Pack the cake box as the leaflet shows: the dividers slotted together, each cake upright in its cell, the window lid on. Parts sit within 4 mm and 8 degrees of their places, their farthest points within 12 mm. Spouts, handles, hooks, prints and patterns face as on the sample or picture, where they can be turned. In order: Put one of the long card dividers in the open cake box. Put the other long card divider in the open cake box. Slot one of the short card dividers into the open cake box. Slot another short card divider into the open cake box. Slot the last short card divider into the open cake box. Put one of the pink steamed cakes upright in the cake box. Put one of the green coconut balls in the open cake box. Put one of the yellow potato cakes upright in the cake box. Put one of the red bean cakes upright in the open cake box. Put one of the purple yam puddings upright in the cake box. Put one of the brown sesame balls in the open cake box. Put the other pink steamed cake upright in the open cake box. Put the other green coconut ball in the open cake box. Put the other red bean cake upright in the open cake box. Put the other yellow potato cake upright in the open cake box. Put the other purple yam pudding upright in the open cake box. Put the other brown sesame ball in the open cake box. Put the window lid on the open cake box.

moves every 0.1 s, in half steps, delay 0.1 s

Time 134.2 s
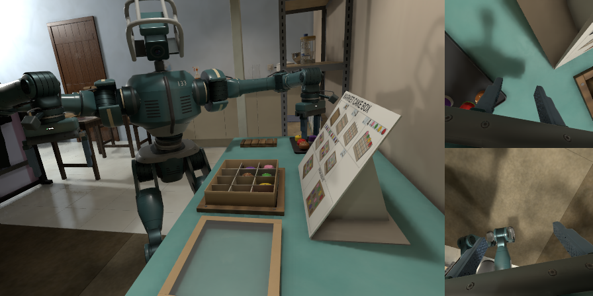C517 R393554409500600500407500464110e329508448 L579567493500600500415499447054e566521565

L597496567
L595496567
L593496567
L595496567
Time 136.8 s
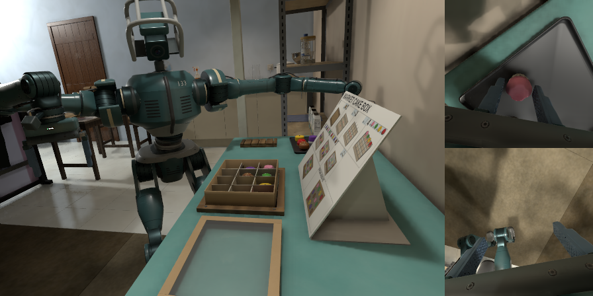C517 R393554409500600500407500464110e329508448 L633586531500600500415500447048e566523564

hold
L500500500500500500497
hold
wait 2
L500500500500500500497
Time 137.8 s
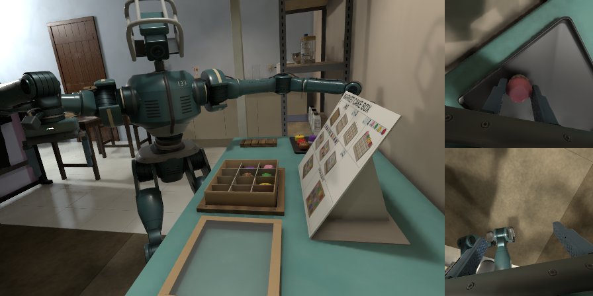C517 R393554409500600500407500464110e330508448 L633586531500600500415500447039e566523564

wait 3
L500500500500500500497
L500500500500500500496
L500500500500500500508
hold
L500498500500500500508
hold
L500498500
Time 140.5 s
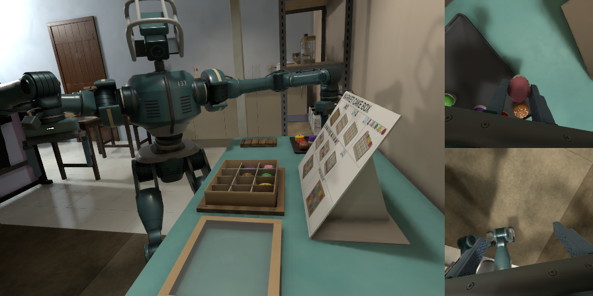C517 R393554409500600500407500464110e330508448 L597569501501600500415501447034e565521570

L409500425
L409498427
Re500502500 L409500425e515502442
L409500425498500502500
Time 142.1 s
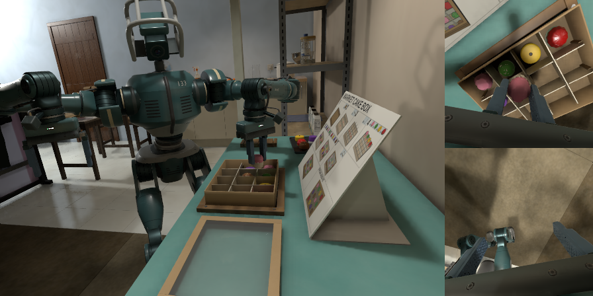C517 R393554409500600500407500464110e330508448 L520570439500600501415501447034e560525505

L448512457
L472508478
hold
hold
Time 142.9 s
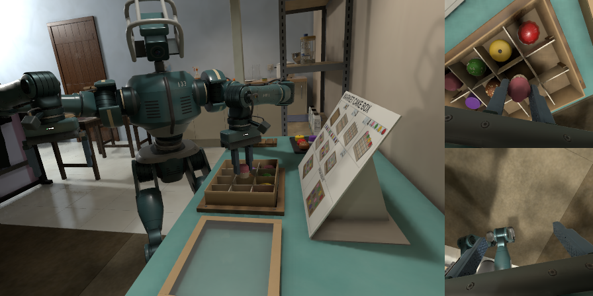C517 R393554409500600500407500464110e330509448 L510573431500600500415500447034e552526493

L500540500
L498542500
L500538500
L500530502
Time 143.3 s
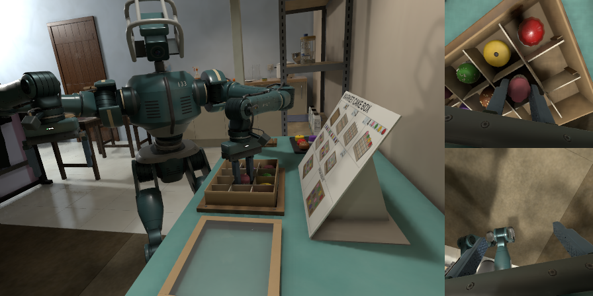C517 R393554409500600500407500464110e330509448 L510582431501600500415501447034e552530493

L500522502500500500510
L500510500
hold
hold
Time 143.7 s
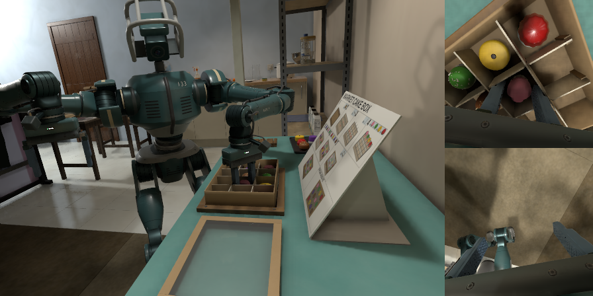C517 R393554409500600500407500464110e330509448 L511586431501600500415501447044e552532494

hold
hold
L500484500
L500466500
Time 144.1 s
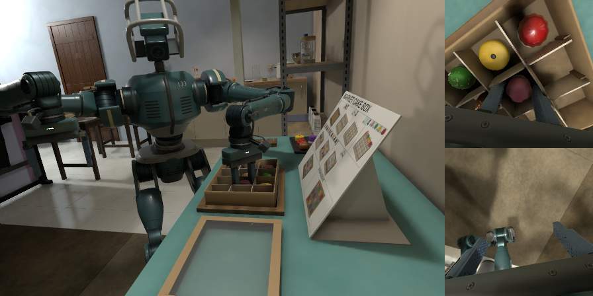C517 R393554409500600500407500464110e330509448 L510585431501600500415501447044e552532494

L500446500
L504436504500500500510
L528442530e524470528
L555460561e545476563
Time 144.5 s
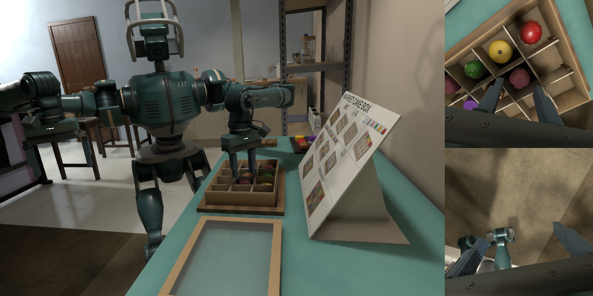C517 R393554409500600500407500464110e330509448 L511574432501600500415501447054e552528494

L573480579
L577494585
L575500585
L575500583
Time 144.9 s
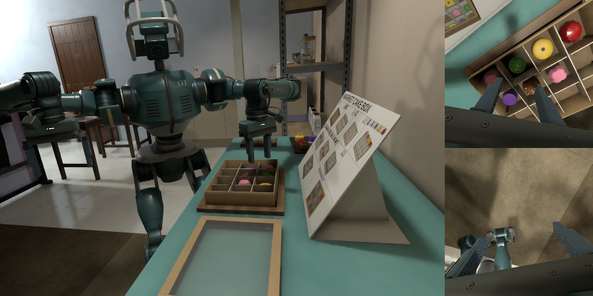C517 R393554409500600500407500464110e329508448 L526570449501600500415501447054e563525511

L575502583
L575502583
L575500583
L577500585
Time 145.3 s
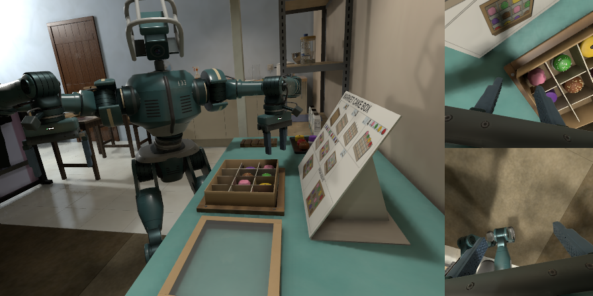C517 R393554409500600500407500464110e329508448 L542570467501600500415501447054e569525533

L575502583
L575500583
L575500583
L577500585
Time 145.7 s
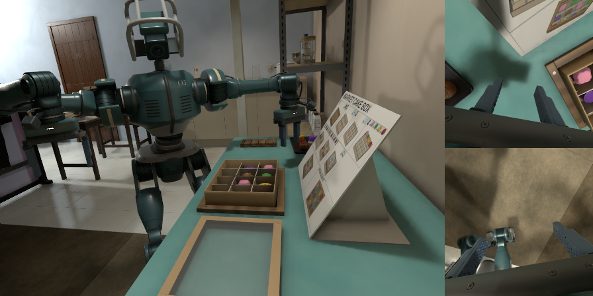C517 R393554409500600500407500464110e329508448 L558570485501600500415500447054e568523556

L577500583
L577500583e471492576
L575502583e471498566
L575500583
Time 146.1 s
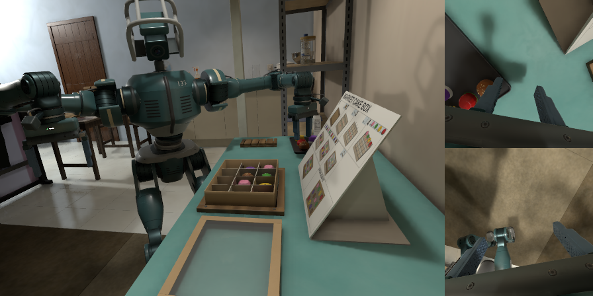C517 R393554409500600500407500464110e329508448 L575571502500600500415500447054e563520575

L577500585
L577502585
L575500583
L575500583
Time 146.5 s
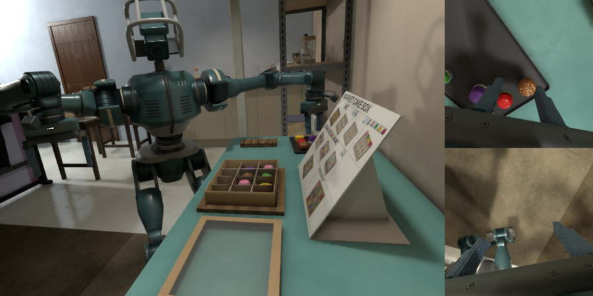C517 R393554409500600500407500464110e329508448 L591571520500600499415499447054e556519586

L575502583502500498500e486504520
L577506585
L575512583
L573518581
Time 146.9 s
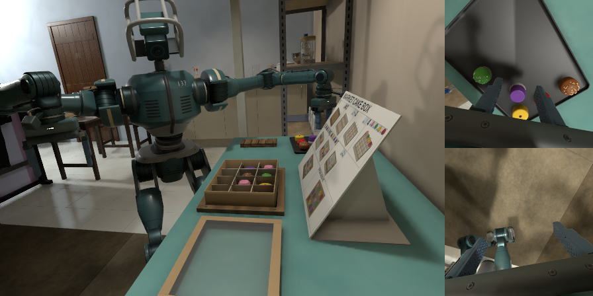C517 R393554409500600500407500464110e329508448 L607572538500600500415500447054e553519590

L559518565
L543516547
L524510524
hold
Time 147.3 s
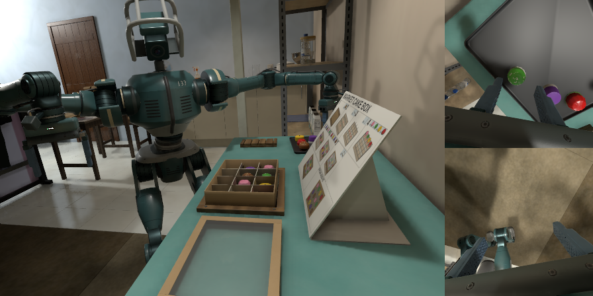C517 R393554409500600500407500464110e329508448 L618575551500600500415499447054e553518590

L500500500
hold
L500502500
L498512500
L496522500502500500497
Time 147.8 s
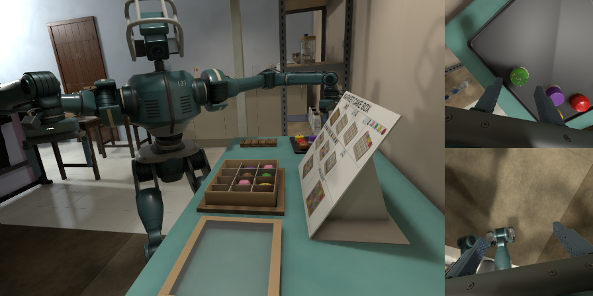C517 R393554409500600500407500464110e329508448 L618576551500600500415500447054e554518590

L498534500
L498540500500500500497
L500538500
L500528500500500500497
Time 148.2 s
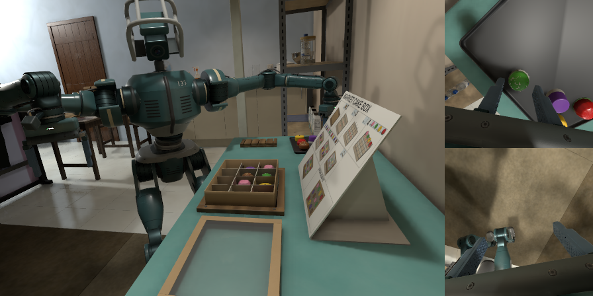C517 R393554409500600500407500464110e329508448 L618582551500600501415500447048e554518589

L500516500
hold
hold
L500498500498500500497
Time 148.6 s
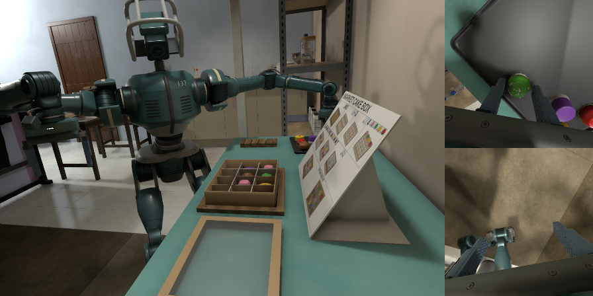C517 R393554409500600500407500464110e329508448 L618586551500600501415500447045e554519589

L500498500498500500496
L500500500500500500500
L500500500500500500497
hold
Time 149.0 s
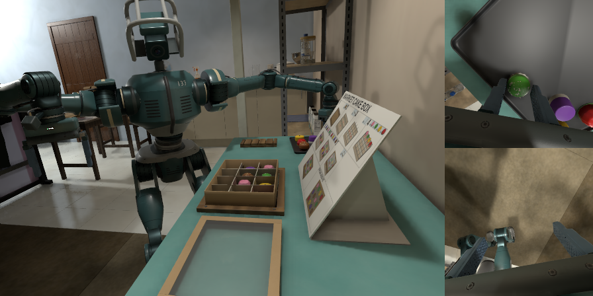C517 R393554409500600500407500464110e329508448 L618586551500600500415500447041e554519589

L500500500500500500497
hold
L500500500500500500497
hold
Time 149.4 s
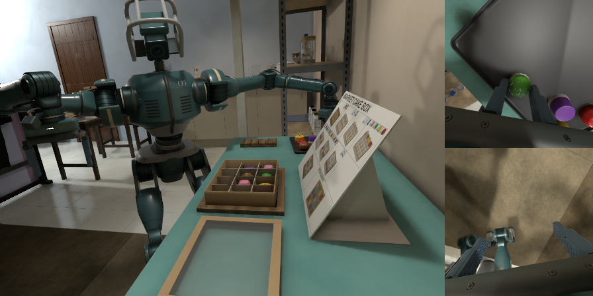C517 R393554409500600500407500464110e329508448 L618586551500600500415500447035e554519589

hold
L500496500
L500476500
L500454498
L494434492e498502504
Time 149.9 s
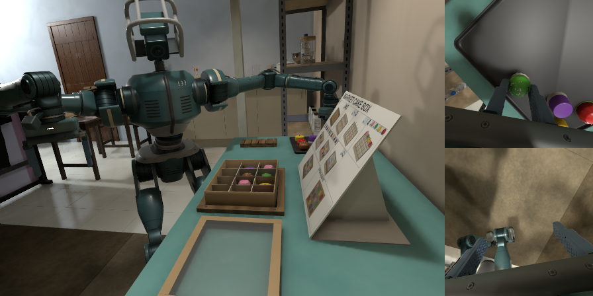C517 R393554409500600500407500464110e329508448 L618583551500600500415500447034e554518589

L486426480e496502504
L465446454e500502502
L441476429
L429494413
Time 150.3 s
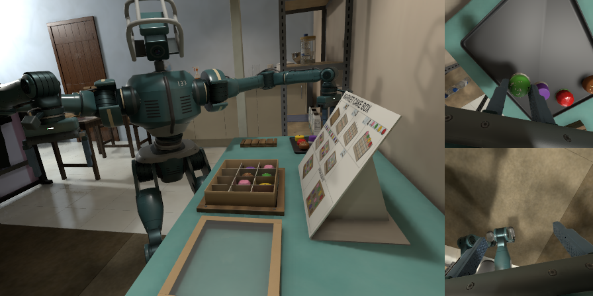C517 R393554409500600500407500464110e330508448 L612570544500600500415500447034e553519590

L429500413500502502500
L427500411
L427502413
L429502415
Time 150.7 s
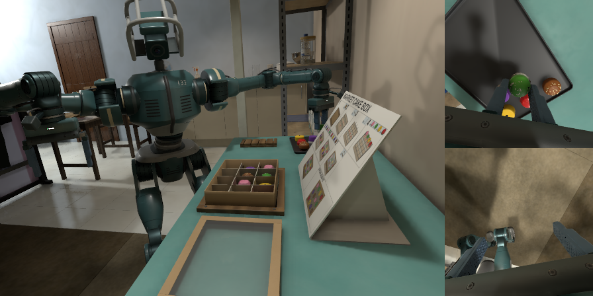C517 R393554409500600500407500464110e329508448 L597570526500600501415501448034e555518588

L429500413498502502500
L427500413
L427500413
L429500415500502500500
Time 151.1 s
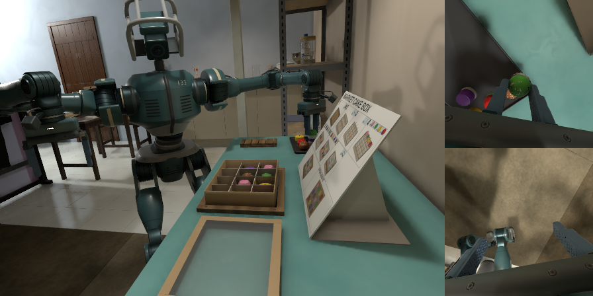C517 R393554409500600500407500464110e329508448 L582570508500600500414500449034e559519581

L429498413
L429500415
L429500415
L429500415498502502500
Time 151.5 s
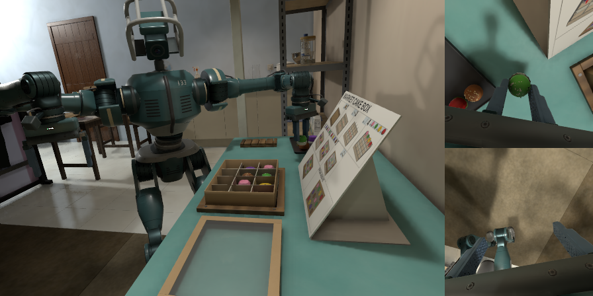C517 R393554409500600500407500464110e329508448 L567570489501600501414501450034e566521566

L429500413
L431500415
L429498413500502500500e505502396
L429498413
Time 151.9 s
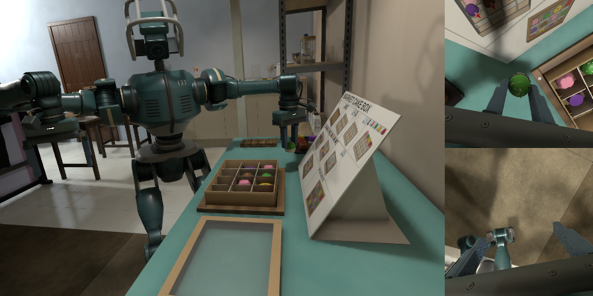C517 R393554409500600500407500464110e329508448 L552570471500600500413500450034e570524546

L429498415
L429500415
L431500415500502502500
L429500413
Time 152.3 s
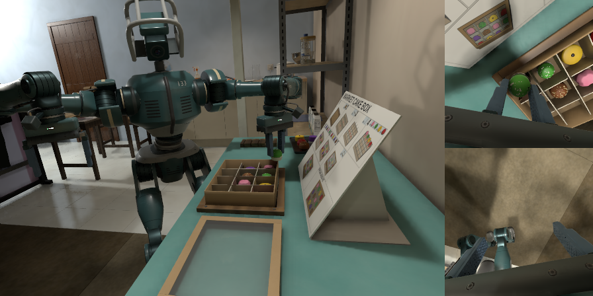C517 R393554409500600500407500464110e330508448 L537569453500600501413501451034e567525523

L429500413498502500500
L429500413
L431500415e445494411
L431504415e439490415
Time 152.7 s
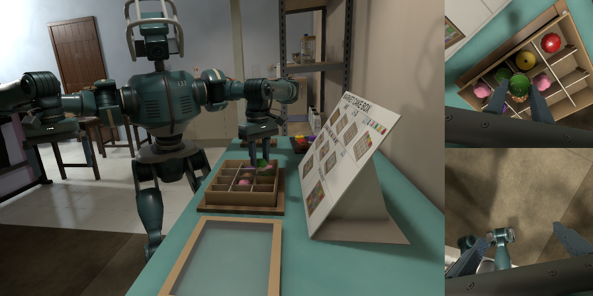C517 R393554409500600500407500464110e330508448 L521569434500600501412500452034e558525502

L433510417498502500500
L445516433
L461514452
L480508476
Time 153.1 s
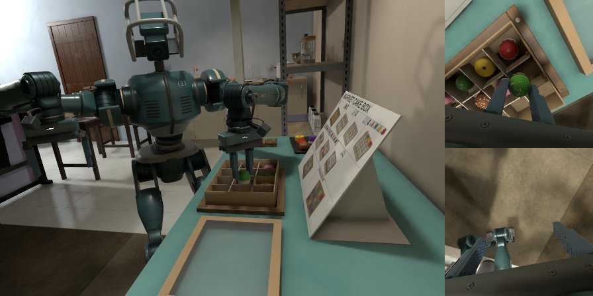C517 R393554409500600500407500464110e330508448 L508571419500600501412500453034e545525485

hold
L500500498
hold
hold
L502512502
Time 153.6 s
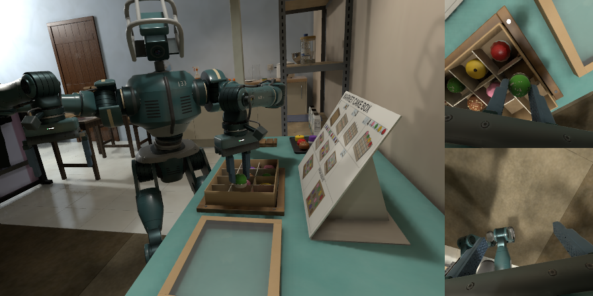C517 R393554409500600500407500464110e330508448 L507572416500600500412500453034e542525483

L502528504500498498500
L500546504
L500554502
L500550500
